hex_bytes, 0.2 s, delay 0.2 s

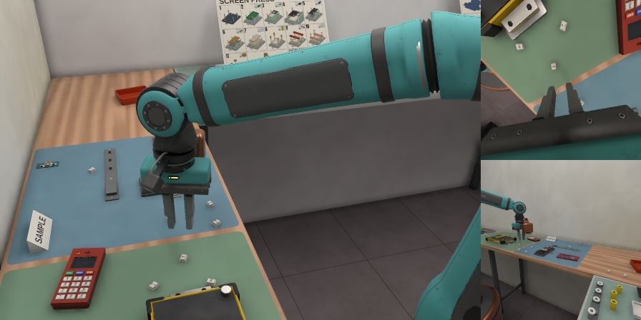R -107 491 645, 0 100 1, -100 0 6, 21. Camera 1372, 0 49 87, 100 0 0

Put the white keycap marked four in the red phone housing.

8277FC8447FE803833CE4
